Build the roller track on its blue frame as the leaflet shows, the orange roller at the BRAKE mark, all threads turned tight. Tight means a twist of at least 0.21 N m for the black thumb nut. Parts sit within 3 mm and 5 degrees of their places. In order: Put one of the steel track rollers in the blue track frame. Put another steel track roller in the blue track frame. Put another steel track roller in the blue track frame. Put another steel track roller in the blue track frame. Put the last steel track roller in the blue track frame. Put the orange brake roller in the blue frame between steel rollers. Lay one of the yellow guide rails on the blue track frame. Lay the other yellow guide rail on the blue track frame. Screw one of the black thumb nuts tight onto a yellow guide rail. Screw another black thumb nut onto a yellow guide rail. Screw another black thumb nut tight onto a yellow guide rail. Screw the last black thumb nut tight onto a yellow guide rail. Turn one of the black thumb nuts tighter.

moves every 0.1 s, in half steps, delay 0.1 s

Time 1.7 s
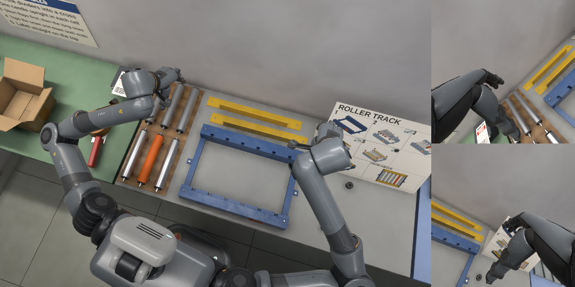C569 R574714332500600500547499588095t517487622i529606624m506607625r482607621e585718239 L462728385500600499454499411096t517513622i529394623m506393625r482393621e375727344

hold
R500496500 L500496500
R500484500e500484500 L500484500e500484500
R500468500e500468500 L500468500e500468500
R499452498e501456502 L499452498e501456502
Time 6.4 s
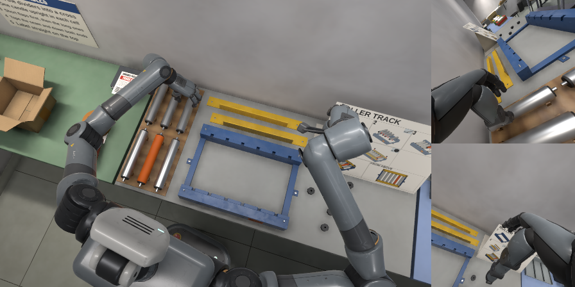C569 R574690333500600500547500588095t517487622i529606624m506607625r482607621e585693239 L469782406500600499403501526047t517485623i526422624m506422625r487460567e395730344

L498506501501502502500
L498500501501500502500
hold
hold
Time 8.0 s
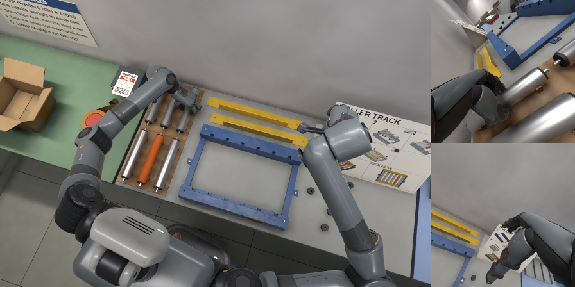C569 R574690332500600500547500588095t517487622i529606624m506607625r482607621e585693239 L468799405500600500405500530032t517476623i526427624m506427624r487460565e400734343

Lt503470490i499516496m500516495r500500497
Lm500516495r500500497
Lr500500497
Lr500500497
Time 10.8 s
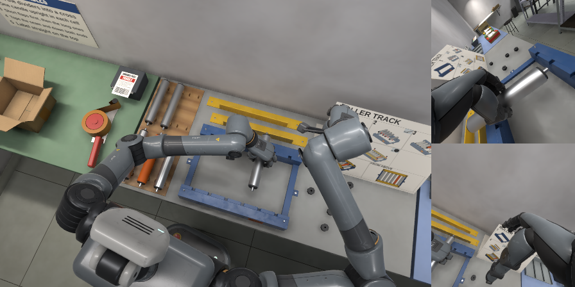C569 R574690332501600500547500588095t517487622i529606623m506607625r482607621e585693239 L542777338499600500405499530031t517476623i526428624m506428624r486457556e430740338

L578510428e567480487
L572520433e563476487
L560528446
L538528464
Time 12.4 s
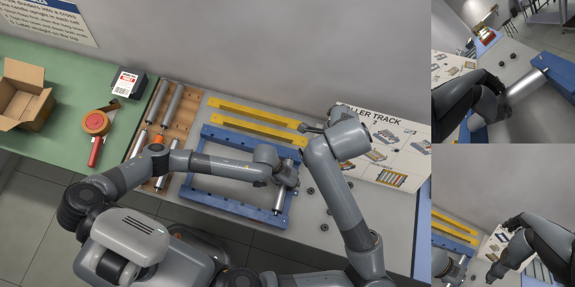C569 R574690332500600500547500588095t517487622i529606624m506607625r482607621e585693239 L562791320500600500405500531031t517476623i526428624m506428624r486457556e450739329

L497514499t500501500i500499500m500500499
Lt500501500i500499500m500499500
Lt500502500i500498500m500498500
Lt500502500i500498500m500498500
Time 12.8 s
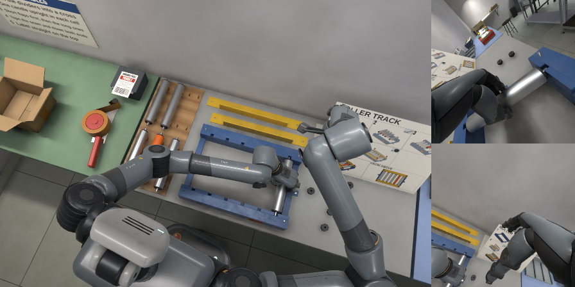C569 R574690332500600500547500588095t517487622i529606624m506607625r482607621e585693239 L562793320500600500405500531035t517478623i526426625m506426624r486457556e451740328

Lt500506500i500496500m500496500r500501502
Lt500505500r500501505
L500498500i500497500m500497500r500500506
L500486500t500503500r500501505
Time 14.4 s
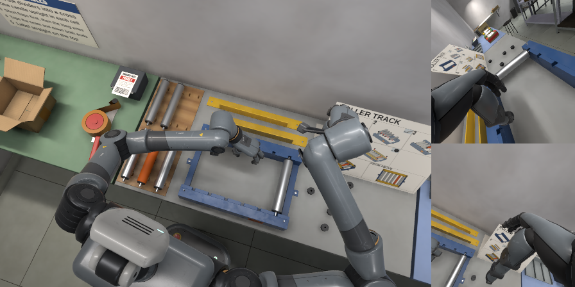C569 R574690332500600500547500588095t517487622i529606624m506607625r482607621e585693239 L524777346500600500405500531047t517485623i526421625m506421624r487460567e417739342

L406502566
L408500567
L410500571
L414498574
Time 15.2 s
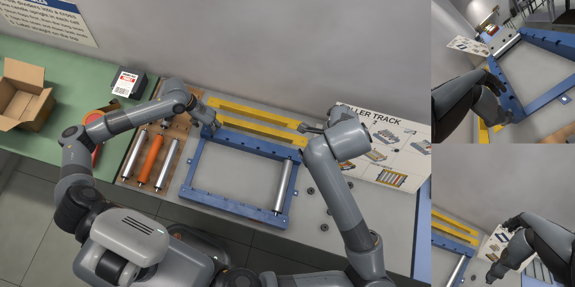C569 R574690332500600500547500588095t517487622i529606624m506607625r482607621e585693239 L486777377500600500405500531047t517485623i526421625m506421624r487460567e389730342

L418500578
L419498580
L419500580
L422506576
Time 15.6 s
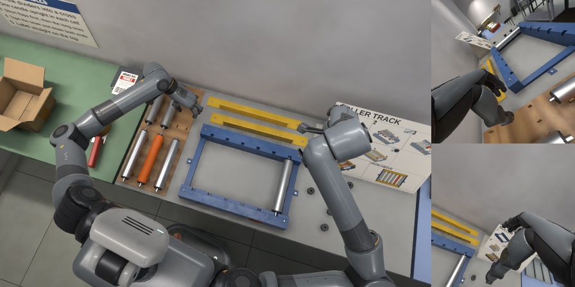C569 R574690332500600500547499588095t517487622i529606624m506607625r482607621e585693239 L468777394501600500405501530047t517485623i526421625m506421624r487460567e384727341

L428516571
L441530558
L456540542
L474536524
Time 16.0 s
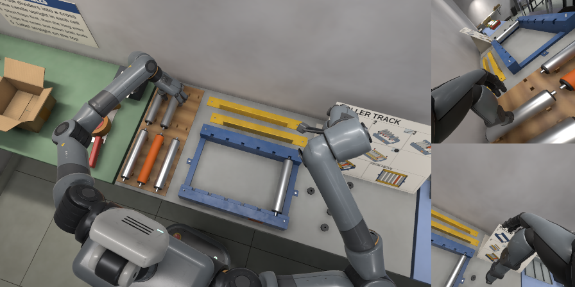C569 R574690332500600500547499588095t517487622i529606624m506607625r482607621e585693239 L454782408501600500405501530047t517485623i526421625m506421624r487460567e386725343

L490524512
L497512504
hold
hold
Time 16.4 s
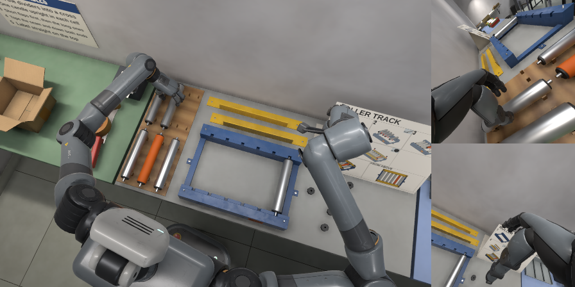C569 R574690332500600500547500588095t517487622i529606624m506607625r482607621e585693239 L452787410500600500405500530047t517485623i526421625m506421624r487460567e389726344

L500506500
L500514500
L501526502
L499538503
L499542503
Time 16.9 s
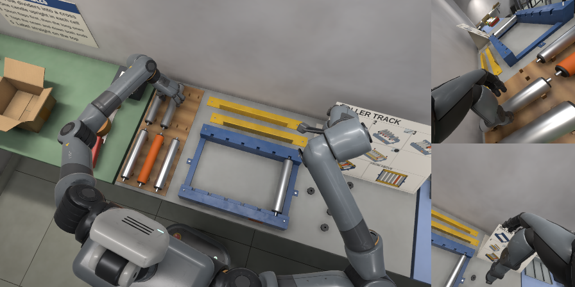C569 R574690332500600500547500588095t517487622i529606623m506607625r482607621e585693239 L452790410500600500405500530047t517485623i526421625m506421624r487460567e390727344

L501540502t500497500i500503500m500503500
L500534500t500492500i499508500m500508500
L500530500t500499500i500502500m500502500
L500522500t501491499i500504499m500503499r500500499
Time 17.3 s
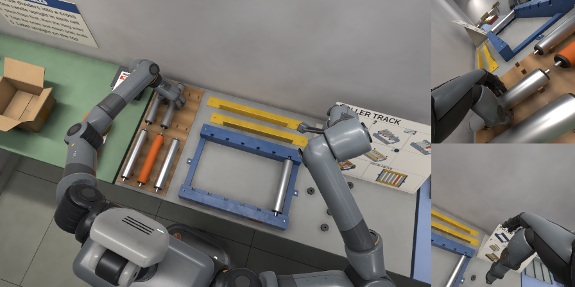C569 R574690332500600500547500588095t517487622i529606624m506607625r482607621e585693239 L452798411500600500405500530042t517482623i526424625m506424624r487460567e394730344

L500512500t502480495i499509498m500509497r500500497
Lt503468491i499515497m500515496
Lt503471490i499515497m500514496r500500497
Lt503472490i499516496m500514495r500500497
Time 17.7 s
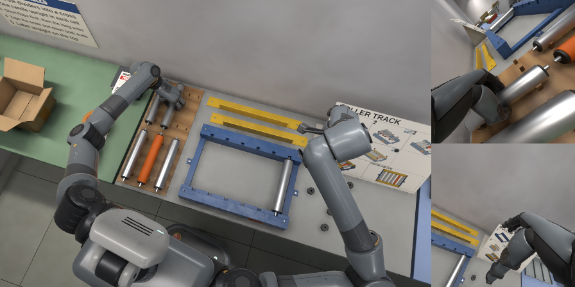C569 R574690332500600500547499588095t517487622i529606624m506607625r482607621e585693239 L452801411500600500405500530029t517474622i526429624m506429623r487460564e395731344

Lt503471490i499516496m500515495r500500497
Lr500500497
Lr500500497
L500504500
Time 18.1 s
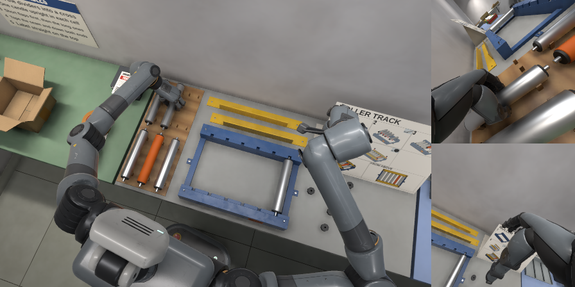C569 R574690332500600500547499588095t517487622i529606623m506607625r482607621e585693239 L452801411500600500405500530027t517473622i526430624m506429624r487460561e395731344

L497492499t503473491i499515497r500499497e490492503
L499476498
L502446499t502477493i499513497m500512496
L505422496t502478494i499511497m500511497r500499499
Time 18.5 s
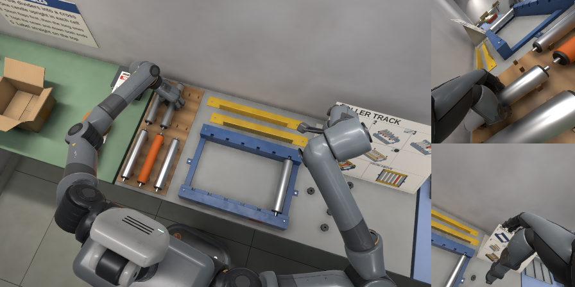C569 R574690333500600500547500588095t517487622i529606623m506607625r482607621e585693239 L451799411500600500405500530028t517474623i526430624m506430624r487459557e393729344

L515410486t502480494m500510497
L530414474i499510497r500499499
L548438461t502480495i499509498
L563462451i499510498e489496496
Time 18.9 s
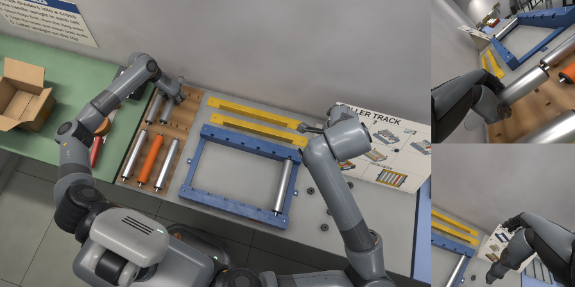C569 R574690332500600500547500588095t517487622i529606624m506607625r482607621e585693239 L455782408500600500405500530028t517474623i526430624m506429624r487458556e387725344

L576482441t503479494i499511498e496502497
L581492433
L585498429
L585498429
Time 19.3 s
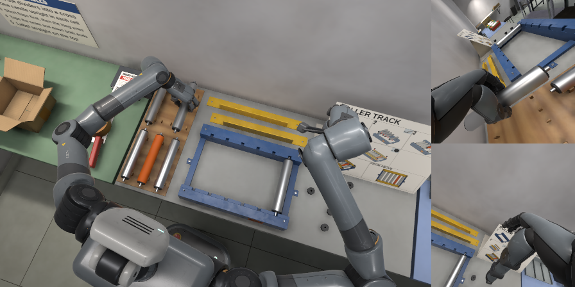C569 R574690333500600500547500588095t517487622i529606623m506607625r482607621e585694239 L470777396500600500405500530028t517474623i526430625m506430624r486458556e386726343

L585498432t502480494i499510497
L582498431500500500500
L580498427
L578498424
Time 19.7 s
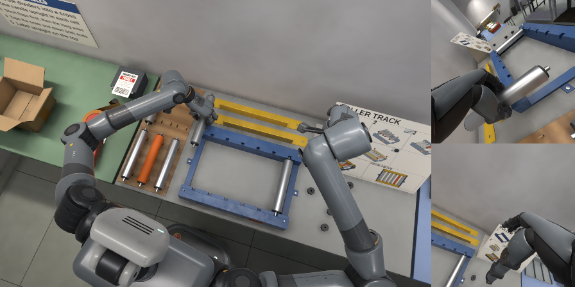C569 R574690332500600500547500588095t517487622i529606624m506607625r482607621e585693239 L488777381499600500405499530028t517474623i526430624m506430624r486458556e392730343

L575498421
L571498418t502478494i499511498
L570496416
L569496413
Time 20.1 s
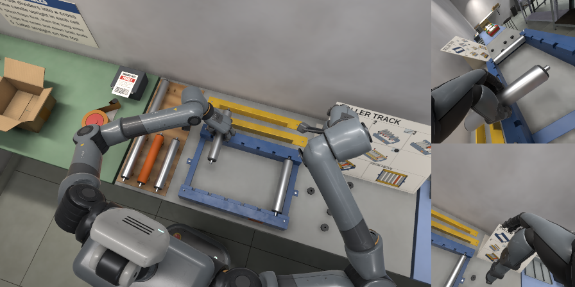C569 R574690332500600500547500588095t517487622i529606624m506607625r482607621e585693239 L505778364499600500405499530028t517474623i526430624m506429624r486458556e400734343

L567498414
L565500415t502480494
L564502417
L560508423t502482494i499510497m500509497
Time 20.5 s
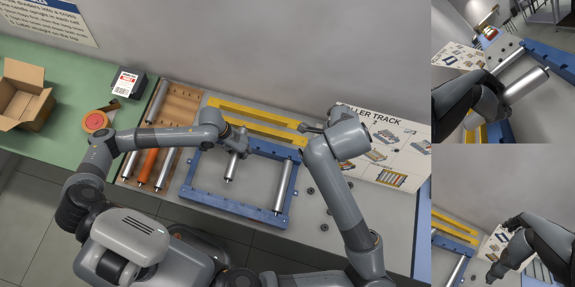C569 R574690332500600500547500588095t517487622i529606624m506607625r482607621e585693239 L519777346499600500405499530028t517474623i526430625m506429624r486458556e410738342

L551522435t502482495
L539530452
L523526471t502479494m500510497
L510516484t502477493i499512497m500511496
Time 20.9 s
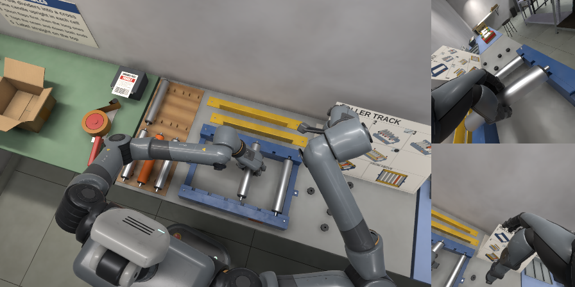C569 R574690332500600500547500588095t517487622i529606624m506607625r482607621e585693239 L530782332499600500405499530028t517474623i526430624m506429624r486458556e420742339

L502508495
hold
Lt503477493
hold
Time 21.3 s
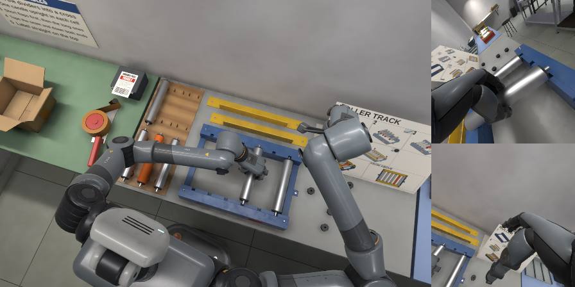C569 R574690332500600500547500588095t517487622i529606624m506607625r482607621e585694239 L532785330500600500405499530028t517474623i526430624m506430624r486458556e421743338

hold
L498502501
L498508501
L498518501
L498522501
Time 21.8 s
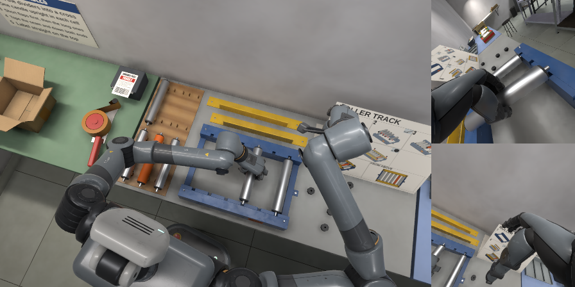C569 R574690332500600500547500588095t517487622i529606624m506607625r482607621e585694239 L532786330500600500405500530028t517474623i526430624m506430624r486458556e421744337

L498522501
L500520500
L500520500
L500522500t502483495i499509498m500508498
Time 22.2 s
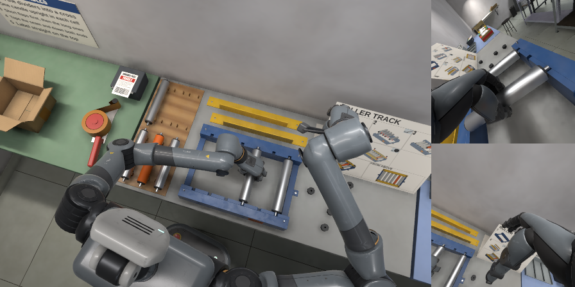C569 R574690332500600500547500588095t517487622i529606623m506607625r482607621e585694239 L532791330500600500405500530028t517474623i526430624m506430624r486458556e420745336

L500518500t501494499i500503500m500503500
L499512498t500501500i500499500m500499500
Lt500501500i500499500
Lt500502500i500498500m500498500
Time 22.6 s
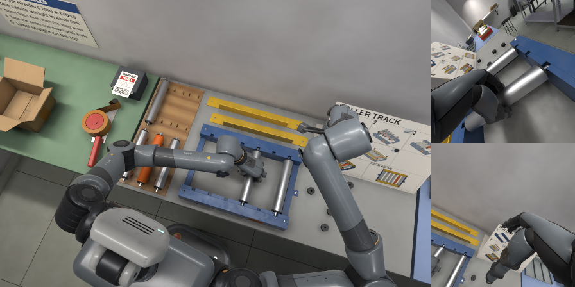C569 R574690332500600500547500588095t517487622i529606624m506607625r482607621e585693239 L532795330500600500405500530031t517476623i526429625m506428624r486458556e421746335

L498500501t500502500i500498500m500498500
Lt500506500i500495500m500495500r500501502
Li500497500m500496500r500501505
Li500498500m500498500r500502508
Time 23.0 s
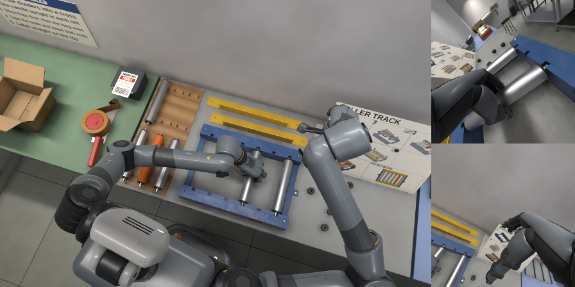C569 R574690332500600500547500588095t517487622i529606624m506607625r482607621e585694239 L532795330500600500405500530038t517479623i526425625m506425624r487458557e420746335

Lt500502500i500499500
Lr500501505
L500492500r500500503
L500480500
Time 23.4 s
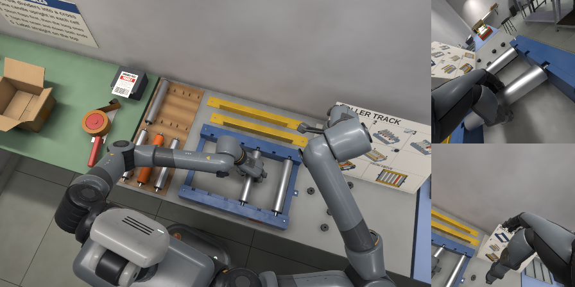C569 R574690332500600500547500588095t517487622i529606624m506607625r482607621e585694239 L532795330500600500405500530042t517482623i526424625m506424624r487460565e420746335

L498458501t500503500i500498500m500498500
L498432501
L487426511
L469440527
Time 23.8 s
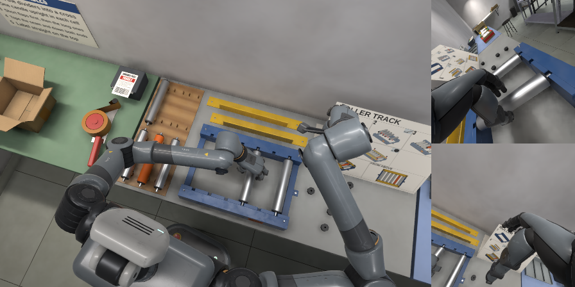C569 R574690332500600500547500588095t517487622i529606624m506607625r482607621e585694239 L531784331500600500405500530046t517484623i526422625m506422624r487460566e420744337

L447464546
L427482565
L417496572
L415500575
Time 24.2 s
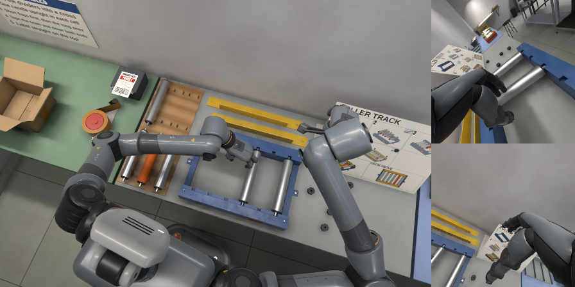C569 R574690332500600500547500588095t517487622i529606624m506607625r482607621e585694239 L519777342500600500405500530047t517485623i526422625m506422624r487460566e411740341

L415500575
L414500575
L414500575
L414500575
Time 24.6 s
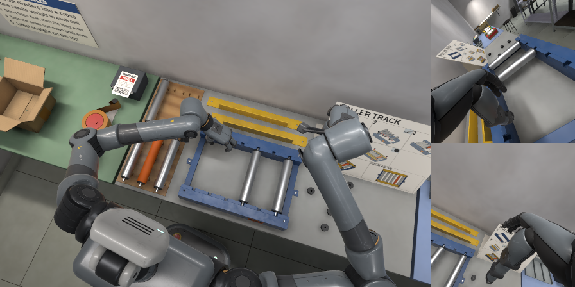C569 R574690332500600500547500588095t517487622i529606624m506607625r482607621e585694239 L500777358500600500405500530047t517485623i526422625m506422624r487460566e395735341

L415500575
L415500575
L415500575
L416500575e470472499
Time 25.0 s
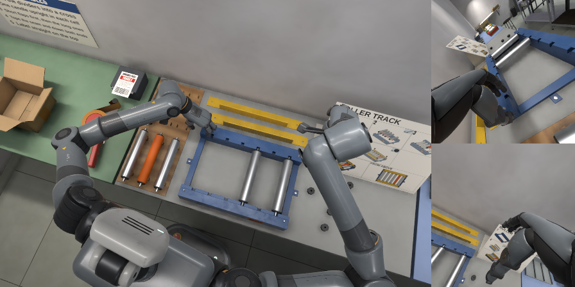C569 R574690332500600500547500588095t517487622i529606624m506607625r482607621e585694239 L482777374500600500405500530047t517485623i526422625m506422624r487460566e384730340

L415500575
L413500576
L415500575
L416498575
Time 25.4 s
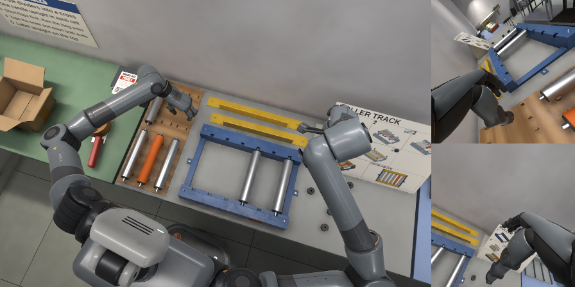C569 R574690332500600500547499588095t517487622i529606623m506607625r482607621e585693239 L463777391500600500405500530047t517485623i526422625m506422624r487460566e379725339

L416498575
L415500575
L421506570
L429516564
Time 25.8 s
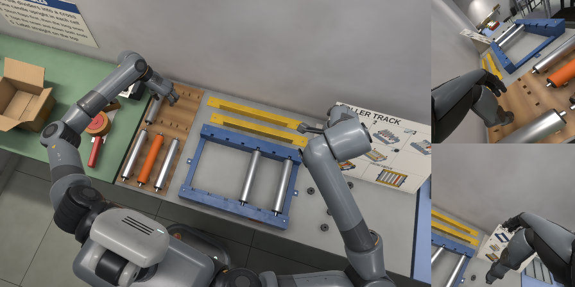C569 R574690332500600500547499588095t517487622i529606624m506607625r482607621e585693239 L445777407500600500405500530047t517485623i526422625m506422624r487460566e379722341

L448528548
L471542528
L487544511
L495532503
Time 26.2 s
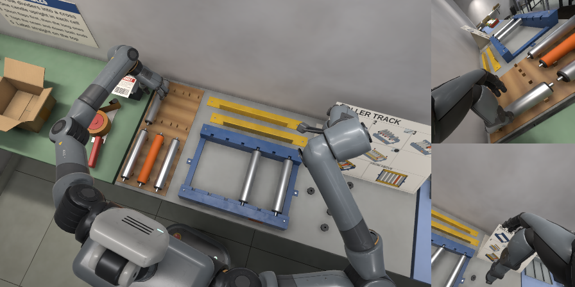C569 R574690332501600500547499588095t517487622i529606624m506607625r482607621e585693239 L435785416500600500405500530047t517485623i526422625m506422624r487460566e385722344

L498516501500500500500
L500506500
L500502500
hold
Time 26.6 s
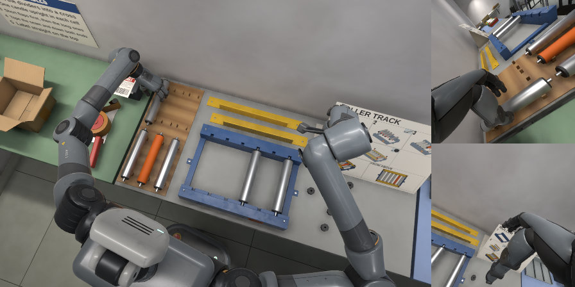C569 R574690332500600500547500588095t517487622i529606624m506607625r482607621e585693239 L435788416500600500405500530047t517485623i526422625m506422624r487460566e388724345

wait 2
L502506499
L501516497
L503530496500498500500
L503540496t500497500i500503500m500502500
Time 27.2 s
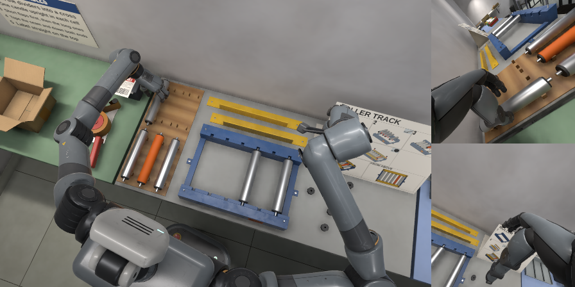C569 R574690332500600500547500588095t517487622i529606623m506607625r482607621e585693239 L435789416500600500405500530047t517485623i526422625m506422624r487460566e388724344

L502540499t500491500i499508500m500508500
L500534500t500497500i500501500m500501500
L500524500t501487498i500505499m500505499r500500499
L500514500t500502500i500504500m500503500r500500501
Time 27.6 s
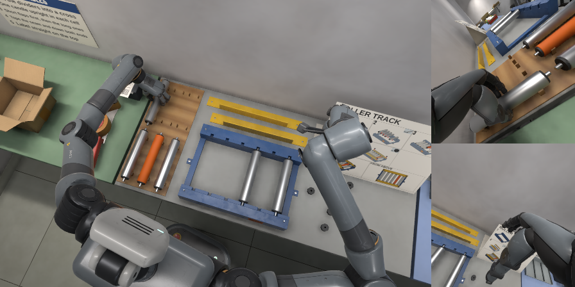C569 R574690332500600500547500588095t517487622i529606624m506607625r482607621e585693239 L435797416500600500404500529037t517480623i526427625m506427624r487460566e391727344

Li500504500
Lt500494500i500502500m500502500r500500501
Lt502477495i500506498m500506498r500500497
Lt503466490i499511497m500512496
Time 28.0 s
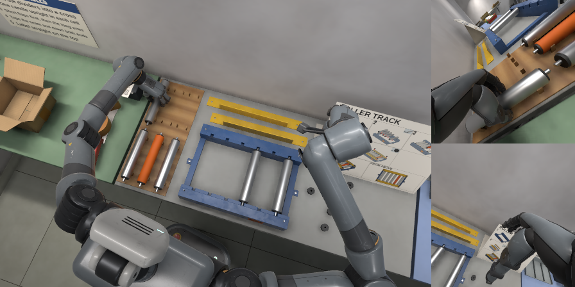C569 R574690332500600500547500588095t517487622i529606624m506607625r482607621e585693239 L435799415500600500404500529035t517481623i526429625m506429624r487460567e392728345

L500500500i499513497m500514495
Lt503468489i499516496m500517494r500500497
L502496499i499517496r500500497
L502486499t504469489
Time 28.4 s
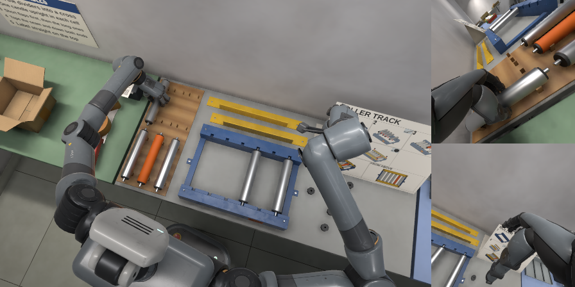C569 R573690332500600500547500588095t517487622i529606624m506607625r482607621e585693239 L435799416500600500404500529031t517476623i526429624m506429624r487460563e392728344

L502470499i499515496m500516494r500500497e482486500
L505442496t504470490i499514497m500515495e466474499
L508422489t503472491i499513497m500514495r500499497e459476493
L528414471t503474492m500513496e453480485
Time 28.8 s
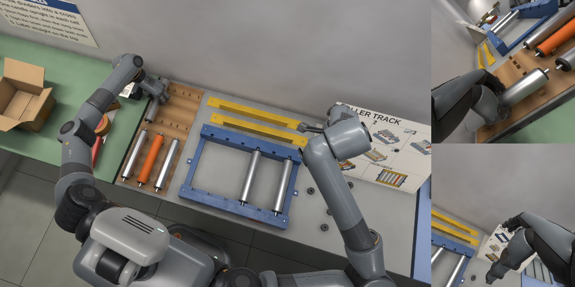C569 R574690333500600500547500588095t517487622i529606624m506607625r482607621e585693239 L436794415500600500404500529031t517476623i526429624m506429624r487460560e388725344

L547422450t503475492i499512497m500512496r500499498e453484481
L564446435t503477493r500499499e460490482
L575472425500500500500i499511497r500499499
L579488421t503478494r500499499
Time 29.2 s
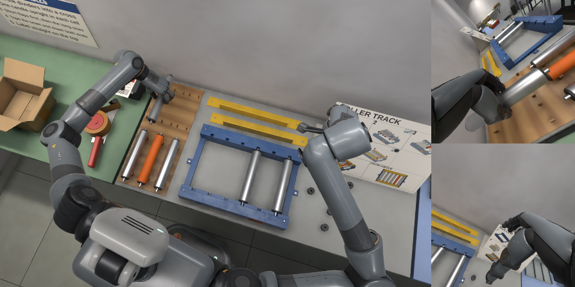C569 R573690332500600500547500588095t517487622i529606624m506607625r482607621e585693239 L445778406500600500404500529031t517476623i526429625m506429624r487458557e379722341

L579494421m500511497
L577498422t503477493m500511496
L577500422
L578498424t502476493i499512498m500512496
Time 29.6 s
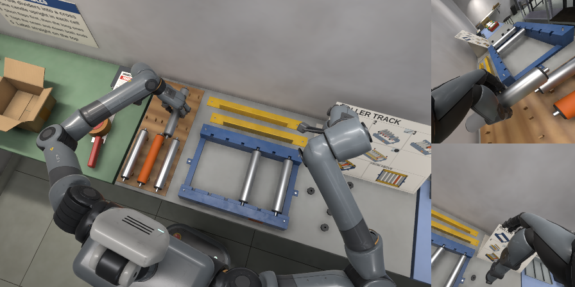C569 R574690332500600500547500588095t517487622i529606624m506607625r482607621e585694239 L462777389499600500404499529031t517476623i526429624m506429624r486457556e376724338

L579498421t503473491i499514497m500514495
L578496424t503472491
L577498422
L577498422t503473491
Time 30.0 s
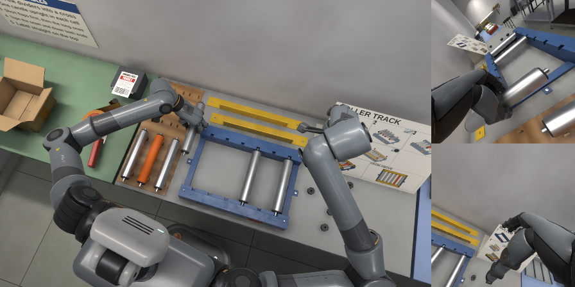C569 R574690332500600500547500588095t517487622i529606624m506607625r482607621e585694239 L479777372499600500404499529031t517476623i526429625m506429624r486457556e380728338

L577498422t502474492i499513497m500513496
L578498424
L577498422t502475493m500512496
L577502422
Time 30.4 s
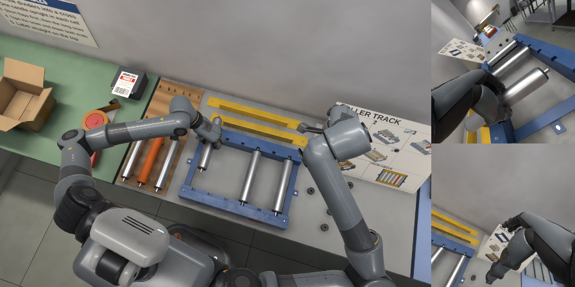C569 R574690332501600500547500588095t517487622i529606624m506607625r482607621e585694239 L495777356499600500404499529031t517476623i526429625m506429624r486457556e388733340

L576510423500502500500t503477493i499512497
L568522431i499511497m500512496
L557530443m500511496
L537526462m500512496
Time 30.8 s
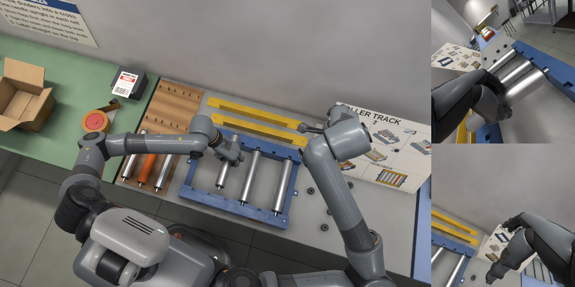C569 R574690332501600500547500588095t517487622i529606624m506607625r482607621e585694239 L511780340499600500405499530031t517476623i526429625m506429624r486457556e402740340

L517518480t503475492i499513497
L505508493t503474492m500513496
hold
hold
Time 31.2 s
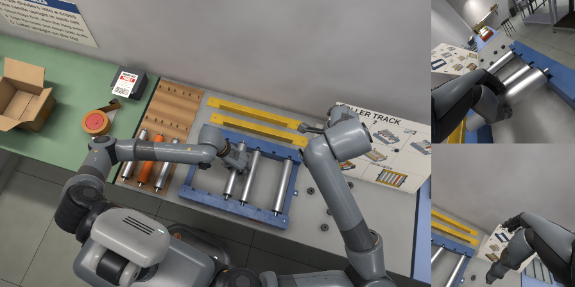C569 R574690332500600500547500588095t517487622i529606624m506607625r482607621e585694239 L517785334499600500405499530031t517476623i526429624m506429624r486457556e406743338

hold
L498502501
L498508501t502475492
L497514499
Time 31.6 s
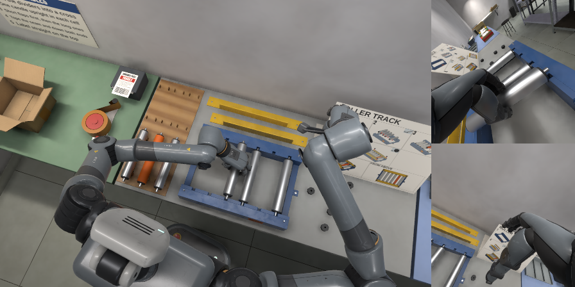C569 R574690332500600500547500588095t517487622i529606624m506607625r482607621e585694239 L517785334499600500405499530031t517476623i526429624m506429625r486457556e406743338

L497516499
L497518499
L500518500
L500518500
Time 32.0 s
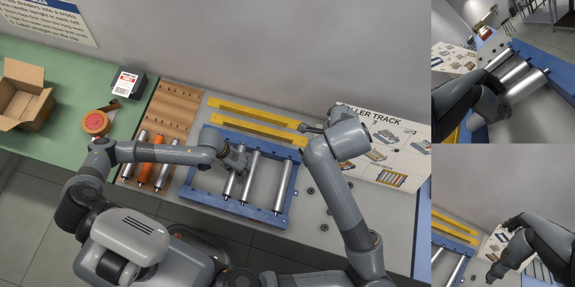C569 R574690332500600500547500588095t517487622i529606624m506607625r482607621e585694239 L516790334499600500405499530031t517476623i526429624m506429625r486457556e406744337

L500520500t502481495i499509498m500509497
L499516498t501494499i500503499m500503499
L499510498t500501500i500499500m500499500
Lt500501500i500499500m500498500
